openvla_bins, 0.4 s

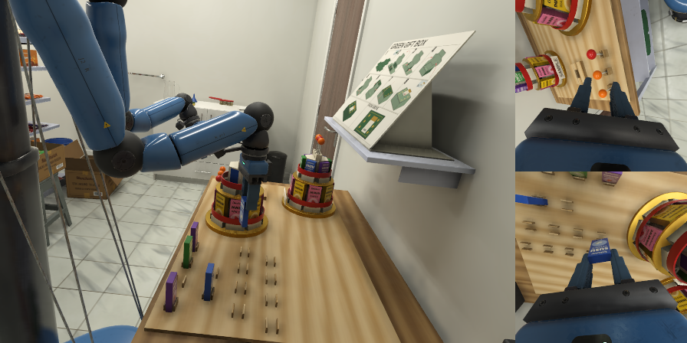R -22 80 837, -11 94 32, -30 -34 89, 35. L -202 -71 1267, 42 91 3, -74 32 59, 36. Base. Camera 523, 11 -94 -33

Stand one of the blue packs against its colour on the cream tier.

166 84 180 132 82 112 89 128 128 128 128 128 128 97 128 128 128
